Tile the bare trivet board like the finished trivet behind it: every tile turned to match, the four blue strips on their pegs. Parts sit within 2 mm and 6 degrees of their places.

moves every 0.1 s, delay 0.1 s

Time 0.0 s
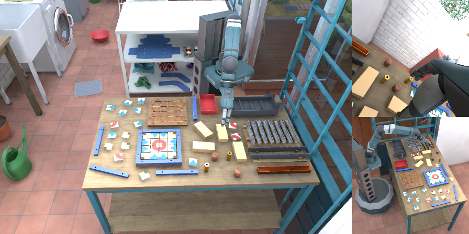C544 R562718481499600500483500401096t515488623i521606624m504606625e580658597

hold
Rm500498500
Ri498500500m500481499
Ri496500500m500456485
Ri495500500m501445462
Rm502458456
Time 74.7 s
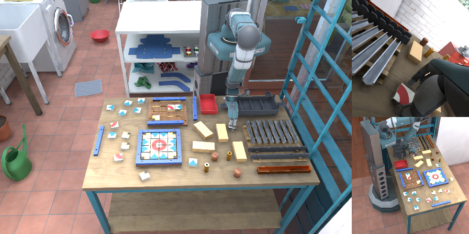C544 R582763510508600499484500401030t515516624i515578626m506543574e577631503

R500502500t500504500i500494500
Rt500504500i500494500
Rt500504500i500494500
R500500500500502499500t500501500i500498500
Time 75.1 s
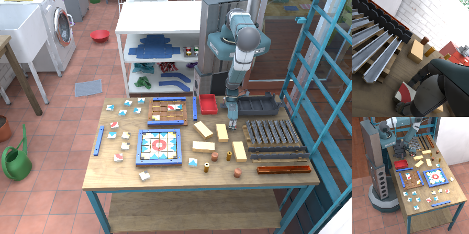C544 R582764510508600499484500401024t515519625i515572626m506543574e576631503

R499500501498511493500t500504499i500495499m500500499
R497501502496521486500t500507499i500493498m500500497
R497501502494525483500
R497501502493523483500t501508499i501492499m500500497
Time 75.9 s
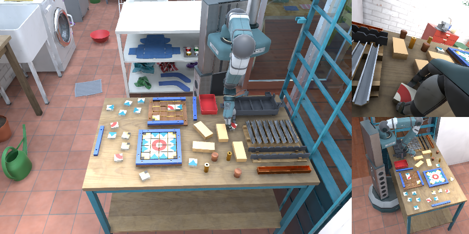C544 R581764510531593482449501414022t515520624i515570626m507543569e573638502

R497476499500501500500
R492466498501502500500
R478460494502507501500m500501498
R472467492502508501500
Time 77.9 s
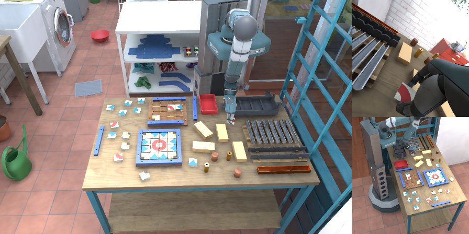C544 R579755511508600498481499402023t515520624i515570626m507544565e573621506

R507524503501489506500
R502516501
R499509501
hold
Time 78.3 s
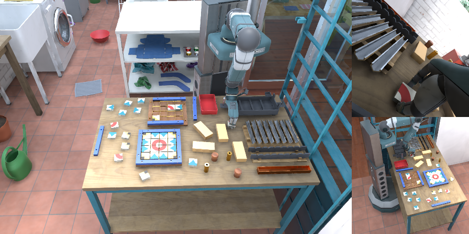C544 R581764513500600500495500400023t515520624i515570626m507544565e576632503

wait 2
R499501500t500506499i500494499
R499502500t500502500i500498500
Rt500499500i500501500
R500500500t500497500i500503500
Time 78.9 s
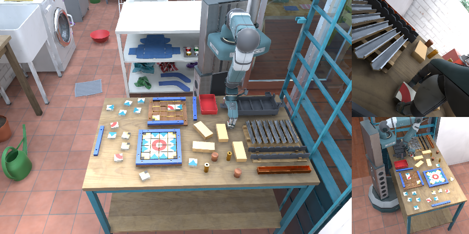C544 R580764513500600500495500400024t515519625i515571626m507544565e576632503

R500495500t500495500i500505500
R498488500500501500500t500487499i500515499m500499504
R492480497500503500500t500492500i500511499m500500506
R483474491500507499500t500497500m500500506
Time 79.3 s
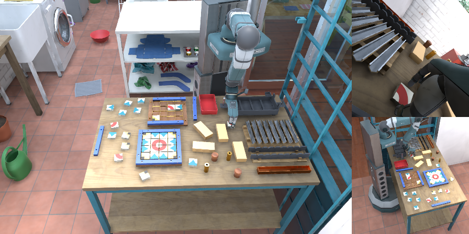C544 R579760512500600500493500400039t515509624i515583625m507544568e575627504

R466475485500513499500i500501500m500500505
R451480482500518499500
R442486484500520499500i500499500m500500502
R438491488500521499500
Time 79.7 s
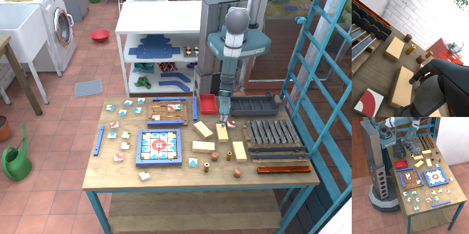C544 R561751505502600499470500405039t515510624i515584625m507544573e559613512

R436494493499520499500
R435496498499520499500
R435498503499519499500
R435499508499519500500
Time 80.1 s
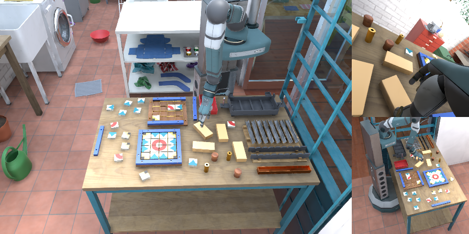C544 R535749503504600498443500418038t515510624i515583625m507544574e541609522

R436500513499518500500
R437500517499518500500
R438501522499518500500
R439502526500517500500
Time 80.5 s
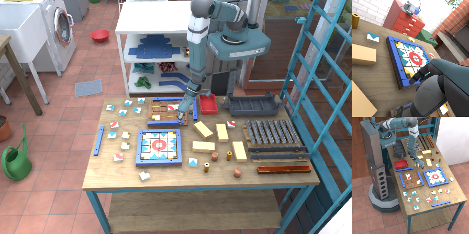C544 R509749509504600495424500435038t515510624i515583625m507544574e527609533

R442503530500517500500
R444503533499516500500
R446504537499516500500
R448504540499516500500
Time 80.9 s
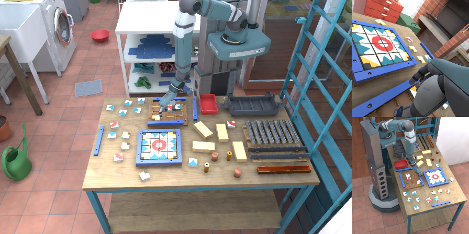C544 R486751521504600493410500456038t515510624i515583625m507544574e516611546

R451504543499516500500
R454505546499515500500
R457507549500515500500
R459507550499515500500
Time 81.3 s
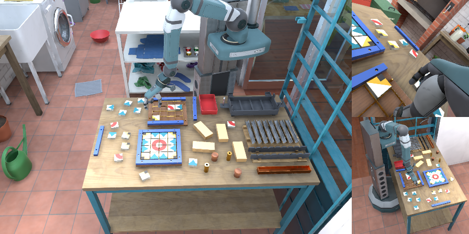C544 R466753539502600491403500477038t515510624i515583625m507544574e507614560

R463508552499514500500
R467509551500513500500
R474511543500511500500
R482512533500508501500
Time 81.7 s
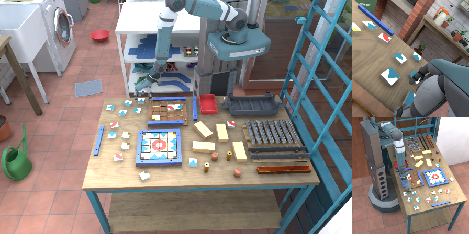C544 R452757558501599489400501496038t515510624i515583625m507544574e502619573

R491508519500504501500
R497503508
hold
hold
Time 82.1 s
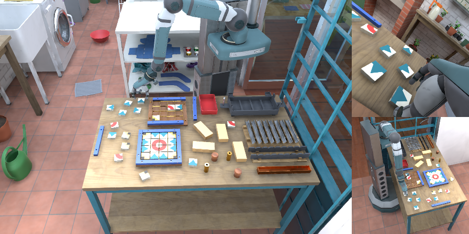C544 R449759563500599489400500500038t515510624i515583625m507544574e500622575

R500504501t500504500i500495500
R500509501
R500510500t500504500i500495500
R500509500t500504500i500495500
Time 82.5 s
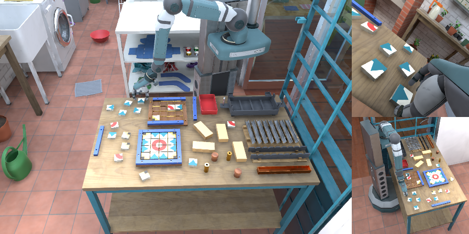C544 R449762563500599490400500500033t515514624i515578625m507544574e499625576

R500507500i500495500
R500504500t500504500i500495500
R500502500t500504500i500495500
Rt500504500i500495500
